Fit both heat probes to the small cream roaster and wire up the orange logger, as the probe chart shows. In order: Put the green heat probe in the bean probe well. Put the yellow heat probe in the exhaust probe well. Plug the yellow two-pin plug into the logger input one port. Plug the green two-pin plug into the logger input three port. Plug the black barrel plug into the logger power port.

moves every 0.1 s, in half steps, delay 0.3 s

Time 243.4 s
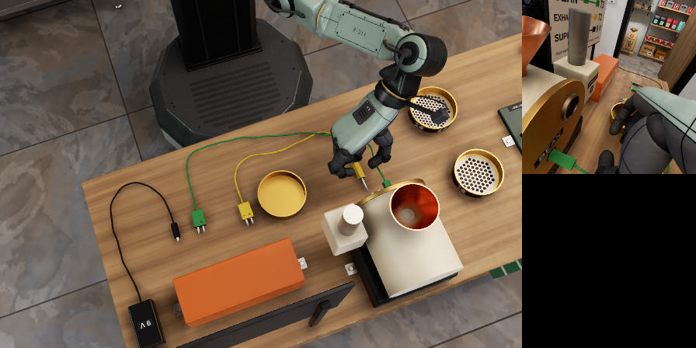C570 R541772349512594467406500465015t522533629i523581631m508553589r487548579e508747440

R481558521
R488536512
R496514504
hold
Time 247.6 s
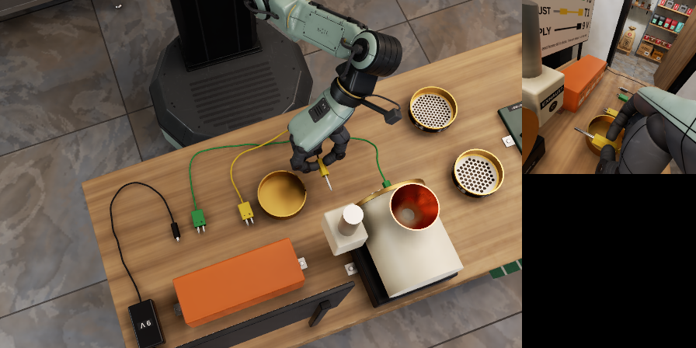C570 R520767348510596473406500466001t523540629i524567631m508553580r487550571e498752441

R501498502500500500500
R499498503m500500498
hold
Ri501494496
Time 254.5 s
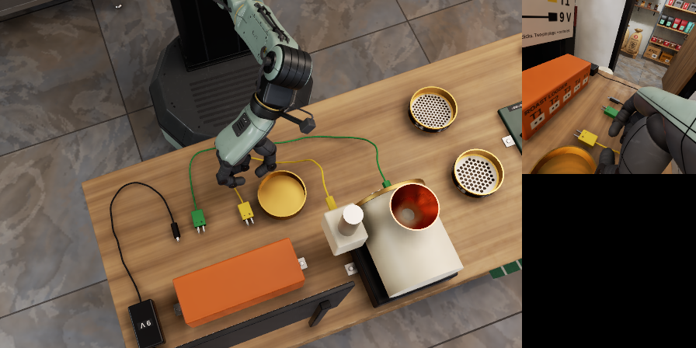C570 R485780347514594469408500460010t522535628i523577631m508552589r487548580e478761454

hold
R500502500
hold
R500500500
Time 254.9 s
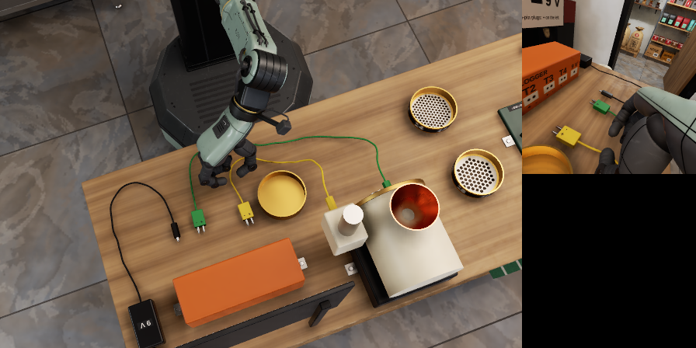C570 R477788350515594469409501459010t522535628i523577631m508552589r487548580e473763462

R503512492
R510530479498500501500
R512538479
R507536487
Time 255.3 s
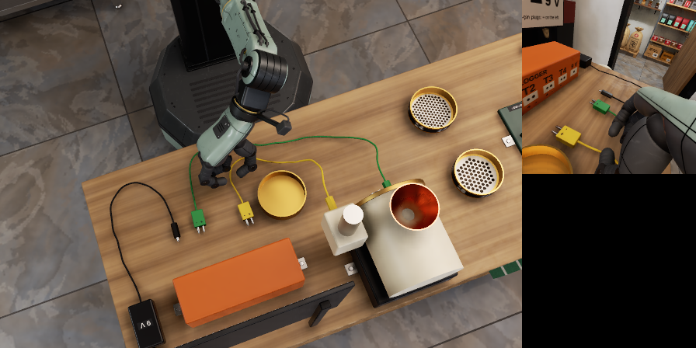C570 R477789350514594469409500459010t522535628i523577631m508552589r487548580e473763462

R503524496
hold
hold
R500500500
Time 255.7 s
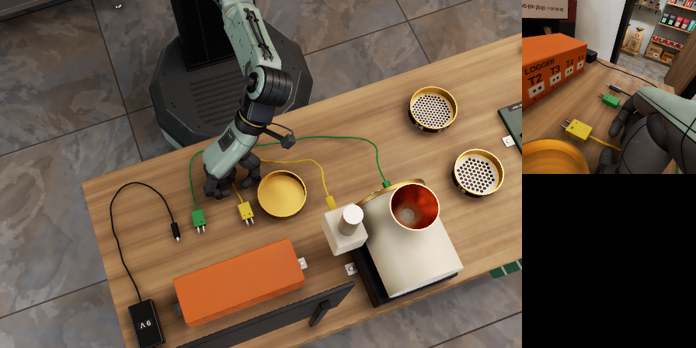C570 R479796346514594469409500459010t522535628i523577631m508552589r487548580e474763461

hold
Rt500503500i501496500
Rt500504500i501495500
Rt500504500i501495500
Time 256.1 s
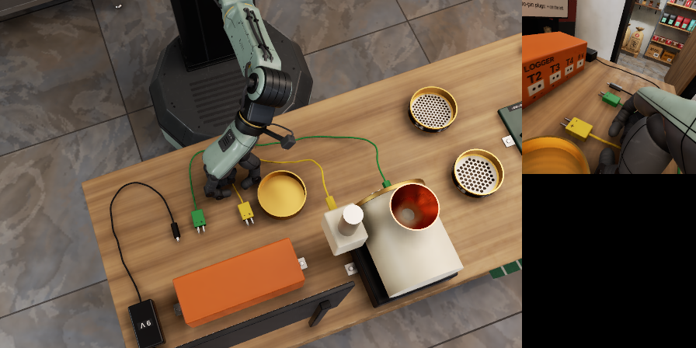C570 R479797346514594468409500459010t522535628i523577631m508552589r487548580e474763461

Ri500495500
Ri500495500
Rt500501500i500495500
Rt500503500i501495500
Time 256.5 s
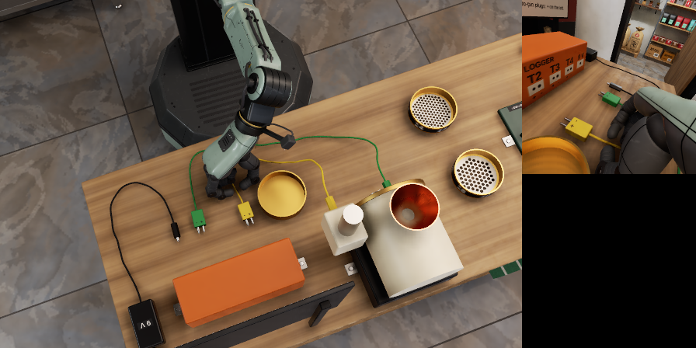C570 R479797346514594468409500459004t522539629i524572631m508552589r487548580e474763461

Rt500504500i501495500
Rt500504500i501495500
Rt500504500i501495499
Rt500504500i501495499
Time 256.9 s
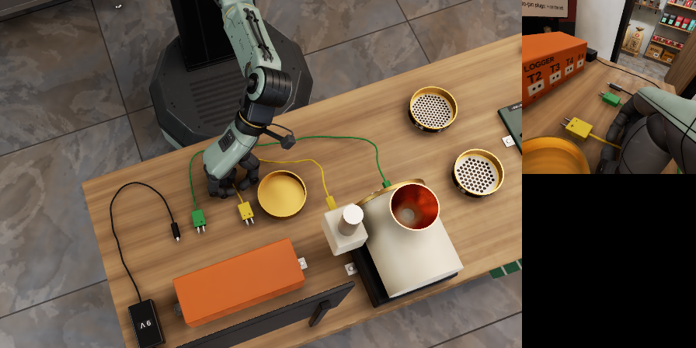C570 R479797346514594468409500459000t523541629i525566631m508552589r487548580e474763461

Rt500504500i500496499
R495496507t500505500
R487490520t500501499i500499499
R480490532t501503498i501496497m500500499r500500499
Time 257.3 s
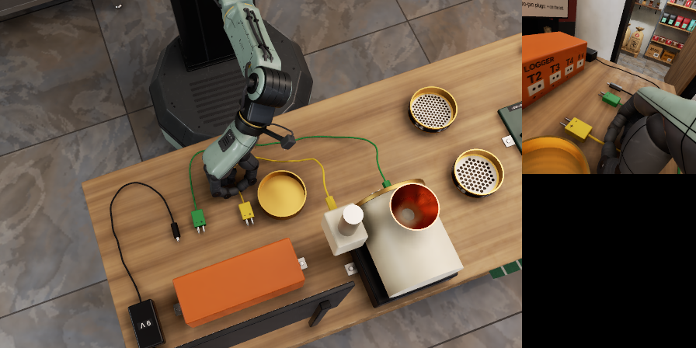C570 R479797346514594468409500459000t523545629i526561631m508553589r487548580e474763461

R475496544t501506496i502493495m500500496r500500496
R472500547
R474500542i501493496m500500496r500500496
R483502529t500507496i500493495m500500496r500500497
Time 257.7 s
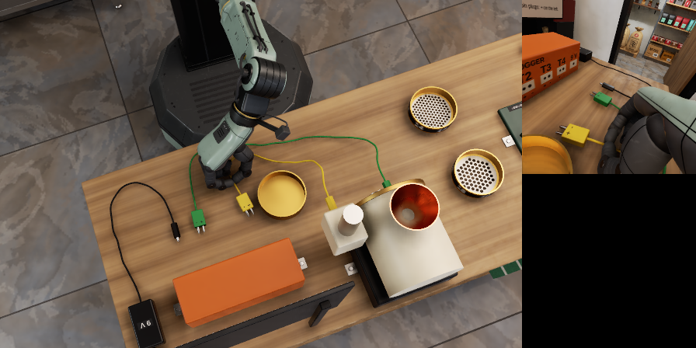C570 R476795351514594468409500459000t522546629i526561631m508553589r487548579e473764465

Rm500500496r500500497
Rm500500496r500501497
Rm500500496r500501497
Rr500501497
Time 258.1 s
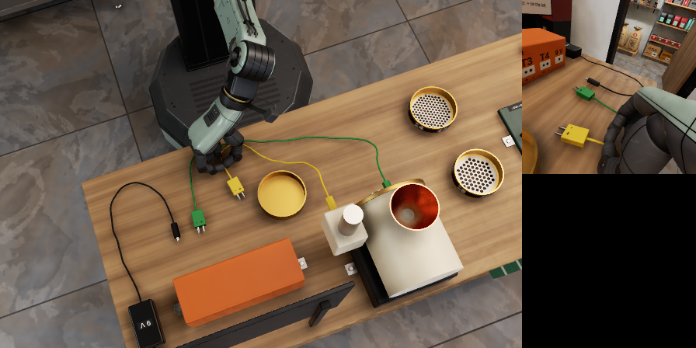C570 R471795359514594468409500459000t522546629i525561631m508553583r487548573e470765475

Rm500500497r500501497
hold
R500498500t501505497i501496496
Rt500495499i499508499m500500505r500499505
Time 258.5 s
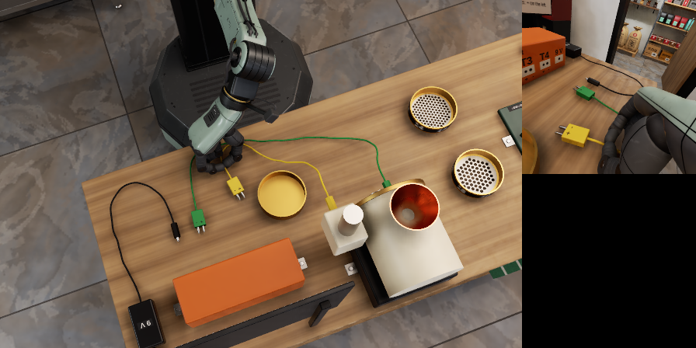C570 R472795359514594468409500459000t522546629i525561631m508553579r487550570e470765474

R500498500t500486499i497521501r500499506
R500496500t500482502i498519501m500500510r500499507
R500486500i498516500r500499507
R502468499t500493500m500500506
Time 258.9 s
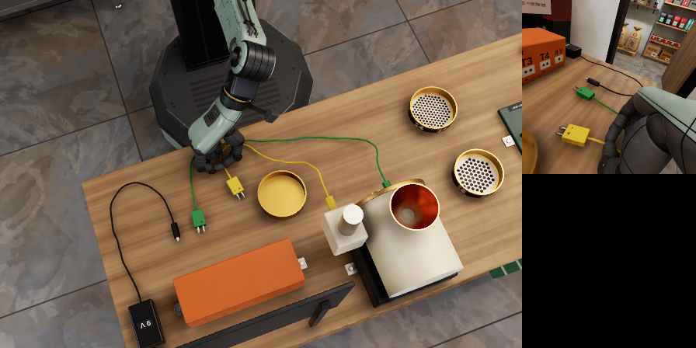C570 R472795359514594468409500459000t522544628i525565629m508553580r487549571e470765474

R505458488500494500500
R513458476503486501500i500501500
R514476471503482501500
R513506473500484500500
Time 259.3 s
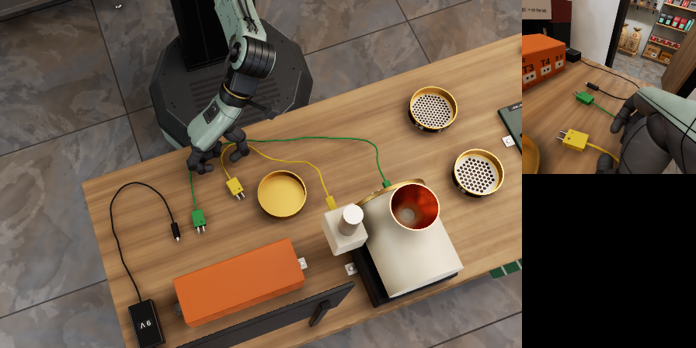C570 R472790359514594468409500459022t522528629i522585630m508552589r487548579e470765473

R510516484
R503508496500496500500
R500502500
hold
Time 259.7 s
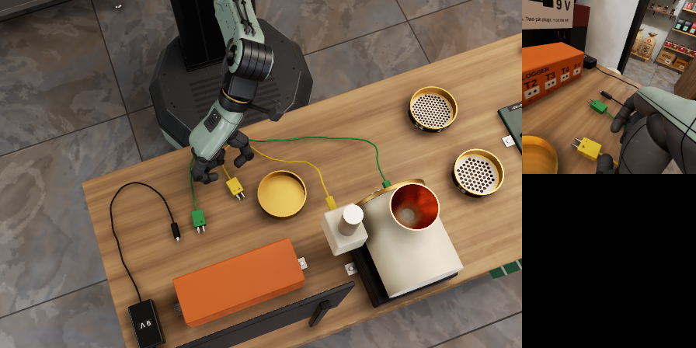C570 R475788353517594471414500448023t522527628i523585630m508552589r487548580e471765468

hold
R505512493499502498500
R513532480499506498500
R514540479
R508538489498502501500
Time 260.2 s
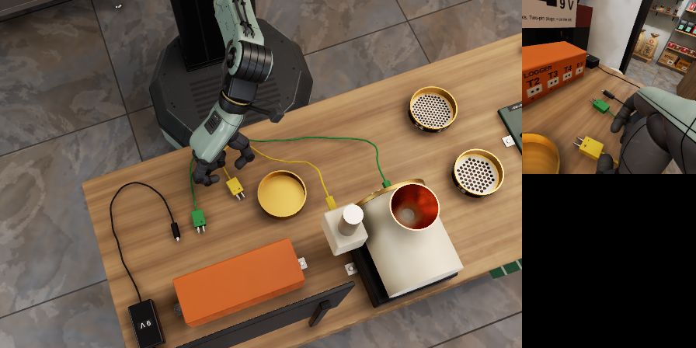C570 R475788353518594471415500447023t522527628i523585630m508552589r487548580e471765468

R503524496
hold
hold
R500502500t500502500i500498500
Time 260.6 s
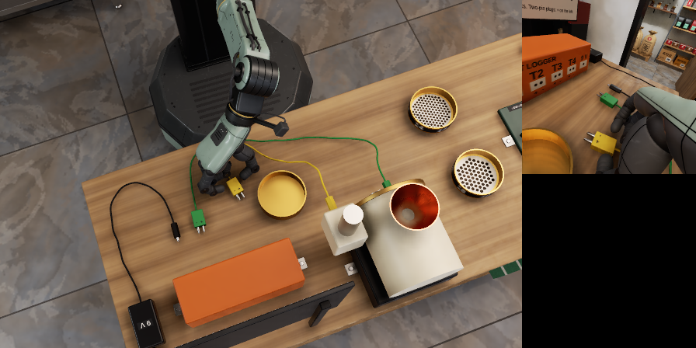C570 R477796349517594470414500450023t522527628i523585630m508552589r487548580e472764466

Rt500505500i500495500
hold
Ri501495500
Ri501495500
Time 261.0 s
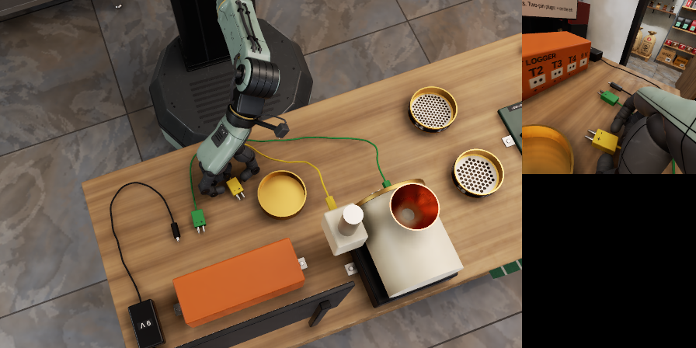C570 R477797349517594470413500450022t522527628i523585630m508552590r487548580e472764467

Rt500502500
Ri500495500
Rt500503500i500495500
Rt499504500
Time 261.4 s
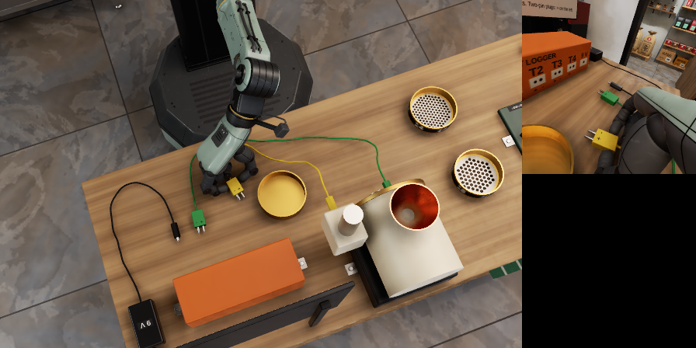C570 R477797349517594470413500450015t523532628i523579630m508552589r487548580e472764467

Rt500502500i500499499
Rt500505498i501495497m500500497r500501497
Rt501509496i502492495m500499496r500500496
R499496498i502491496
R501474493500502500500t500506498i501492497m500500496r500500497
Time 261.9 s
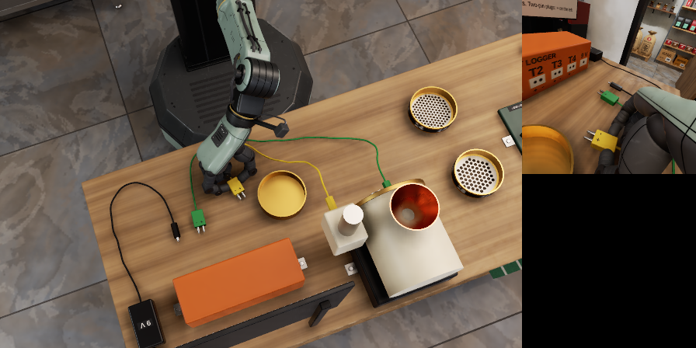C570 R477797349517594470413500450010t522534629i524575631m508552589r487548580e472764467

R509452482500506500500t500503499i501494498m500500496r500500497
R523448462502512499500m500500496r500500497
R540458442502516499500m500500496r500501497
R561478438500520500500m500500496r500501497
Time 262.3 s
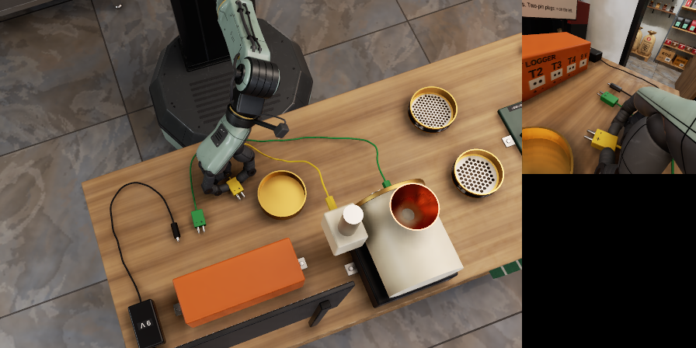C570 R477795349517594470413500450009t523536628i524575630m508552585r487548576e472764466

R570500447499520503500t500505498i501493497m500500496r500501497
R552510456499512503500t500506498i501492497m500501497r500501497
R527512464498506501500t500507497i501491496
R510508479i501490495m500502499r500501498
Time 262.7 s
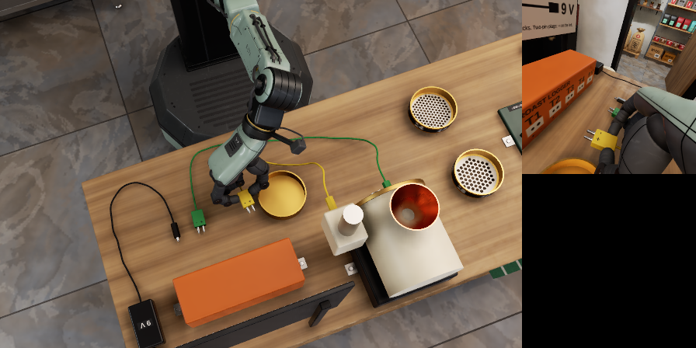C570 R488786336513594468407500463009t523536628i524575631m508552579r487549571e481758446

Rt501509497i502489495m500501499r500502499
Rt501507497i502490496r500501499
Rt500504498i501494497
R500500496
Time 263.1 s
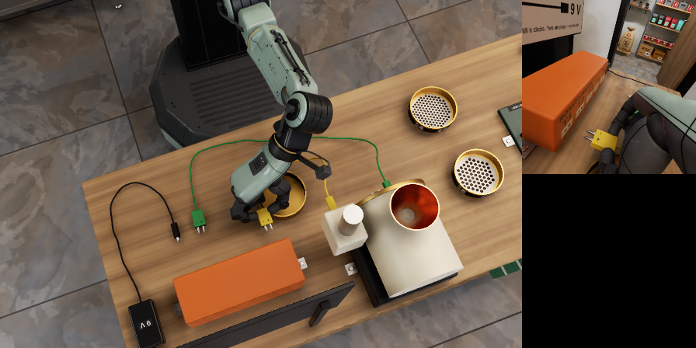C570 R493789330510594467405499467009t522536628i524575631m508553577r487550568e484755441

R505504479501500502500t501505498i501493497
R510508466502500504500
R510508471
R507506479t500507497i501491496
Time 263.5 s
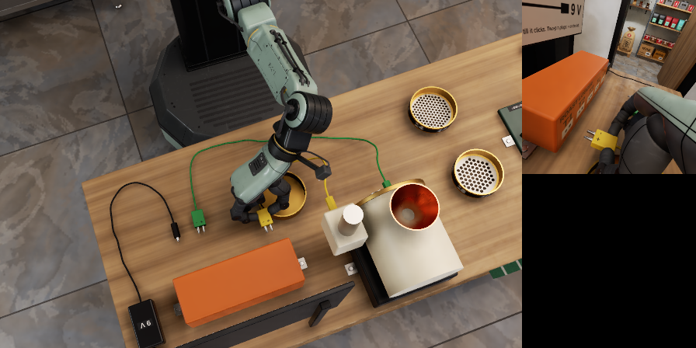C570 R493789330510594467406499467010t523536628i524575631m508554576r487552567e484755441

R505502484t500505498i501492497
R506500486
R509500482500504500500
R510500479500506500500
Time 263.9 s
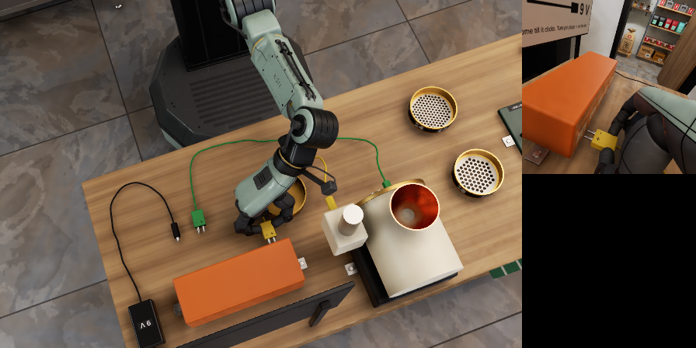C570 R495790323509594468406498467010t523536628i524575631m508554576r487552567e487752435

R508498485500504500500t501506498i502491496
R504498491t502507497i502490495
Rt502509497i502488494
Rt503510496i502487493
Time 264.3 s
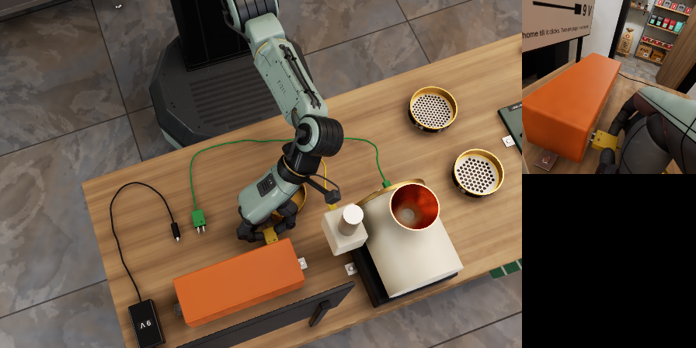C570 R497791320508594468405497470009t521536628i524575631m508554576r487552567e489749430

Rt502508497i502490495
R503500496500500500500t501502499i501497499
R500500500t500499500i500501500
hold
R498500501500502500500t500498500i500501500
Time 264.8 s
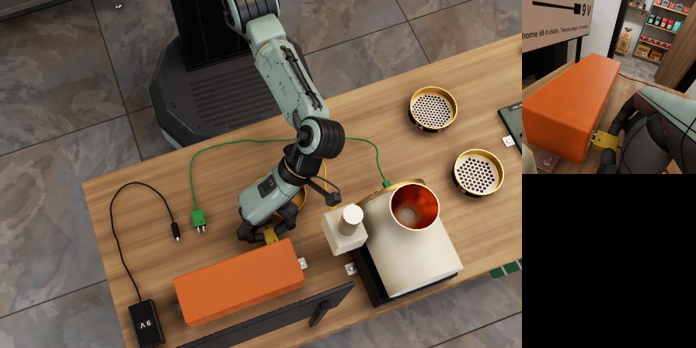C570 R497790320508594467405498470009t521536628i524575631m508554576r487552567e489749430

R497500513499506498500
R494502523501508497500t501497500i500502499
R493504526501508497500t500498500
R495504521501508497500t500499500
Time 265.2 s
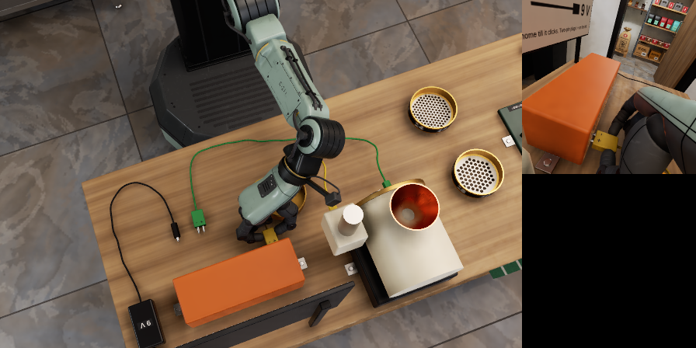C570 R496790320508594467404498472012t521534628i524577631m508554576r487552567e489749431

R497502513t500501500i499502500m500499505r500498504
R499500503500502500500m500499506r500498505
Ri500501500
hold
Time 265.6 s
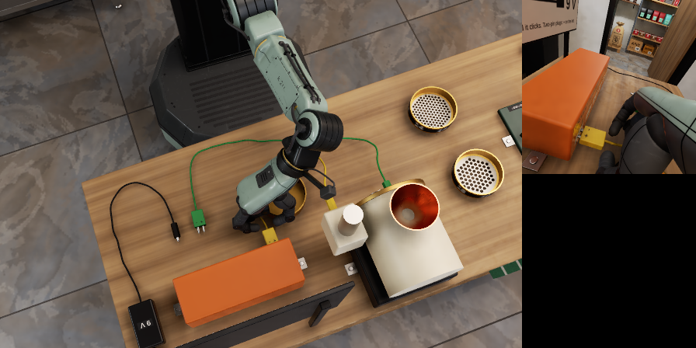C570 R495791325508594467403500477015t521532628i523579630m508554576r487551567e488751434

Rt501502500i500498500m500500508r500499508
Rt501505500i501494500
Rt501508500i501491500
Rt500509500i500495500
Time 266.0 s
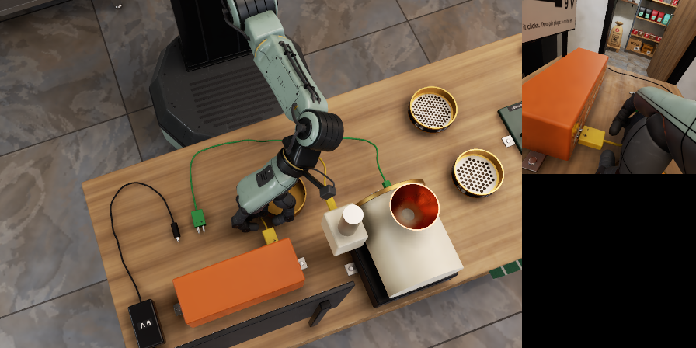C570 R495791325507594466402500478014t521533628i523580631m508553582r487549573e488751434

Ri500495500
Rt500496499i500498499
Rt500500498i501493497m500500498r500500497
Rt501507495i502488494m500500496r500500496
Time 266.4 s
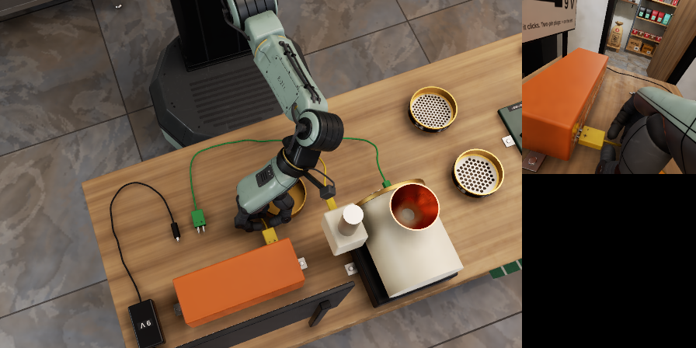C570 R495791325507594467402500478002t522542629i524572631m508553589r487549580e488751434

Rt502513494i503486493
Rt500497503i499503503m500500503r500500503
R502500499t499497503i499504503r500500503
R504500498500504500500t500500502i499501502m500500501r500500501
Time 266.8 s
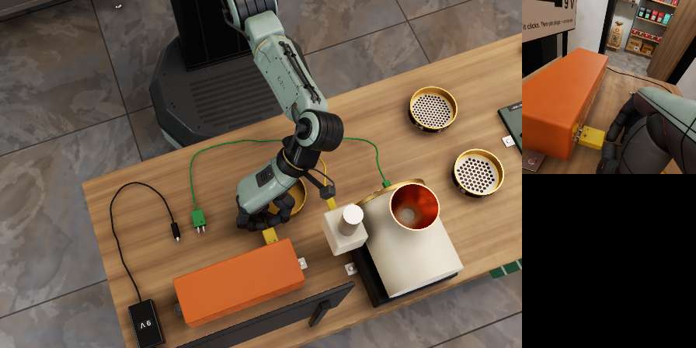C570 R495791325507594467402500478000t523545625i526563627m508553586r487549577e488751434

R504500496500508500500t499501501i499503501m500500501r500500501
R506500486
R506500481500502500500t500501501i499503501
R507498479t502500501
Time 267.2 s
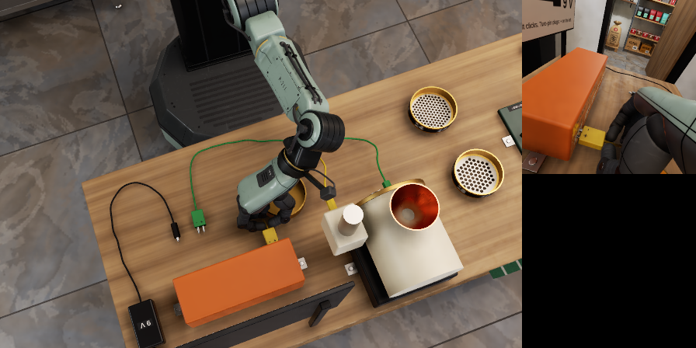C570 R495791325506594466402500481000t522544628i525566630m508553589r487549579e488750433

R508500480i500501501
Rt504499501
Rt504498501
R504500485
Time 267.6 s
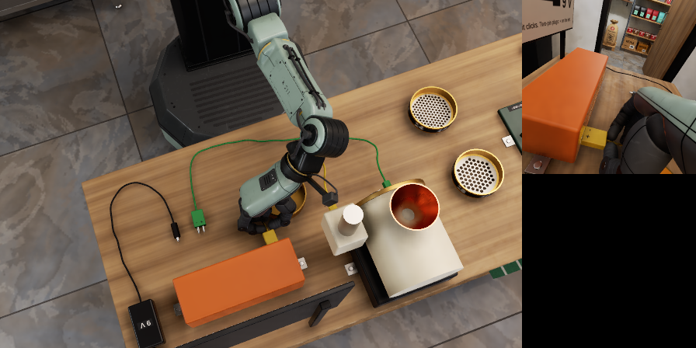C570 R496791323506594467402500482000t520546628i524569630m508553590r487548580e489748430

hold
R504500487t505495502i500504501
R503500492t505491502i499508501
R500496500t505486502i498513501
R497476508500496500500t506482503i498513500
